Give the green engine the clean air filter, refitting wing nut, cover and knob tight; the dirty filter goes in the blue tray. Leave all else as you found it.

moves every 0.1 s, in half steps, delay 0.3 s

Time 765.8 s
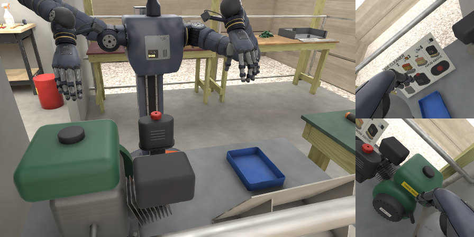C528 R422568425500600500532500405096t515488623i521606624m504606625r487607622l472604602e358504504 L550558441500600500468500595096t515512623i521394624m504394625r487393622l472396602e583560513

hold
R500494500 L500496500
R500482500e500484500 L500484500e500484500
R500468500e500466500 L500468500e500468500
R500456502e500458500 L500454502e500456500
R500448502e500456502 L500446502e498452498
R500452500e500458502 L500452500e500454498
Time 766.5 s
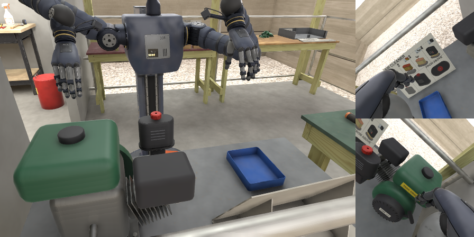C528 R422564425500600500532500405096t515488623i521606624m504606625r487607622l472604602e358500504 L550554441500600500468500595096t515512623i521394624m504394625r487393622l472396602e583556513

R500460500e500460500 L500462500e500460500
R500462500e500460500 L500462500e500462500
R500460500e500460500 L500460500e500460500
R500460500e500460500 L500460500e500460500
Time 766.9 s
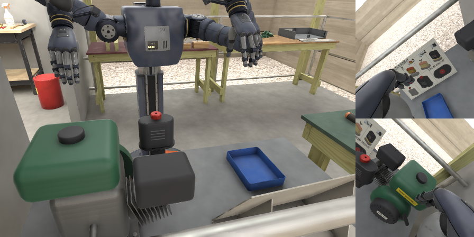C528 R422553425500600500532500405096t515488623i521606624m504606625r487607622l472604602e358491504 L550543441500600500468500595096t515512623i521394624m504394625r487393622l472396602e582546512

R500462500e500460500 L500462502e500462500
R500470500e500462498 L500468502e502466502
R500484500e500474496 L500482500e502478504
hold
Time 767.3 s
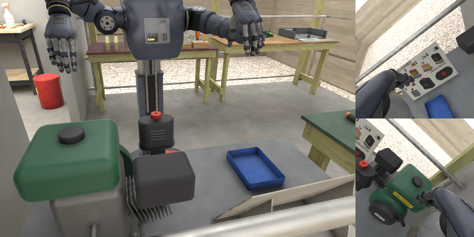C528 R422545425500600500532500405096t515488623i521606624m504606625r487607622l472604602e358482504 L550534441500600500468500595096t515512623i521394624m504394625r487393622l472396602e582537512

hold
R500498500
hold
hold
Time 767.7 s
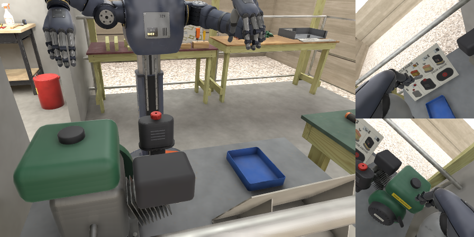C528 R422543425500600500532500405096t515488623i521606624m504606625r487607622l472604602e358479504 L550532441500600500468500595096t515512623i521394624m504394625r487393622l472396602e583535513

hold
Ri501500500r500489501l500498501
Ri502500500m501500500r500458494l502476507
Ri502500500m502500500r502437467l506446496
Rr503449447l507439468
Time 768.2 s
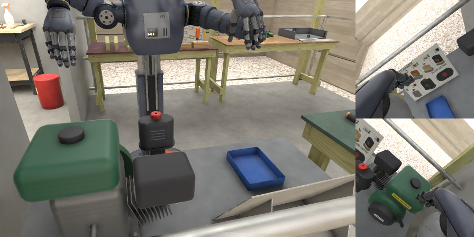C528 R422542425500600500532500405096t515488623i521606624m504606625r487607622l472604602e358479504 L550532441500600500468500595096t515512623i521394624m504394625r487393622l472396602e583534513

Rr502477457l505461455
Rl501489465
Rr500500496l500501484
Rr500500498l500501494
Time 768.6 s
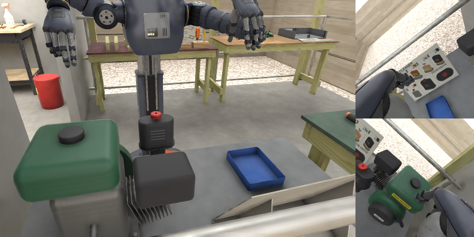C528 R422543425500600500532500405096t515488623i523605624m506606625r489543591l477550598e358479504 L550532441500600500468500595096t515512623i521394624m504394625r487393622l472396602e583534513

Rr500500495l501500497
Rr500501496 Li501500500r500511501l500502501
Rr500500498 Li502500500m501500500r500542494l502524507
Rr500500499 Li502500500m502500500r502563467l506554496
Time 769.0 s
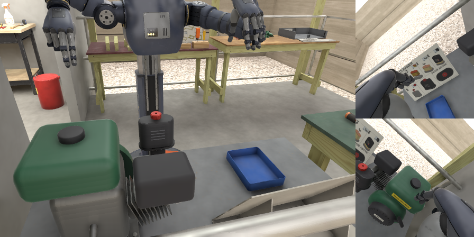C528 R422542425500600500532500405096t515488623i523606624m506606625r490540570l478539561e358479504 L550532441500600500468500595096t515512623i521394624m504394625r487393622l472396602e583534513

Lr503551448l507561468
Ll505539455
Ll501511465
Ll500499484
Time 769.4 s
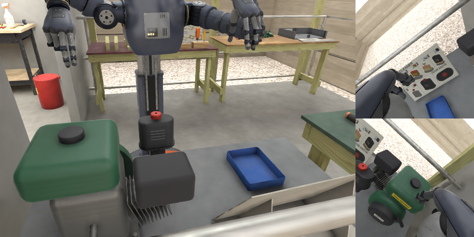C528 R422542425500600500532500405096t515488623i523606624m506606625r490540567l479539560e358479504 L550532441500600500468500595096t515512623i523395624m505394625r488437613l474423609e583534513

Lr500499495l500499494
Ll501500497 B505500503
B516500509
B526500515
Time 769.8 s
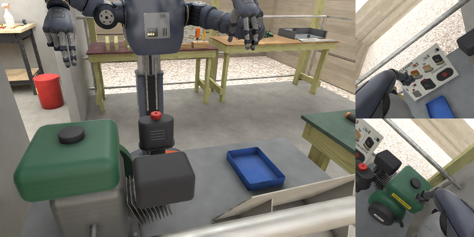C528 R422542425500600500532500405096t515488623i523606624m506606625r490540566l479539560e358479504 L550532441500600500468500595096t515512623i523394624m506394625r490461571l478461563e583534513

L507508489 B526500515
B515500509
hold
hold
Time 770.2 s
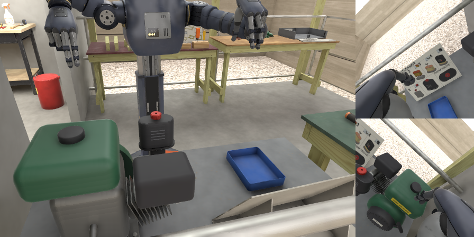C528 R429542417500600500535500406096t515488623i523606624m506606625r490540566l479539560e363479492 L556532437500600499466501594096t515512623i523394624m506394625r490460566l479461560e588535508

hold
hold
hold
hold
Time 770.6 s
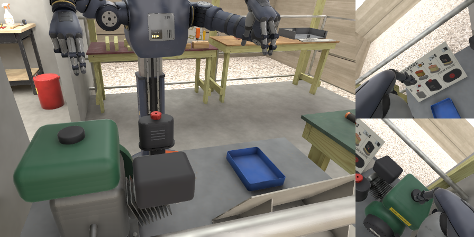C528 R432542414500600500536500407096t515488623i523606624m506606625r490540566l479539560e364479490 L559533435500600500465500594096t515512623i523394624m506394625r490460566l479461560e588535508

hold
hold
hold
L498498504
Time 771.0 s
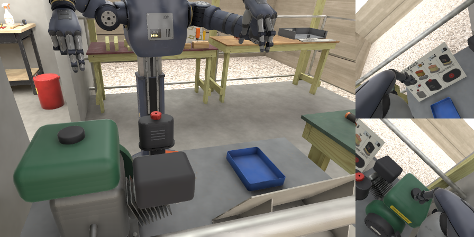C528 R432543413500600500535500407096t515488623i523606624m506606625r490540566l479539560e364479490 L559533434500600500465500594096t515512623i523394624m506394625r490460566l479461560e588535508

R500502496
R495502494500502500500
R486498495500506498500
R474496498499510494500
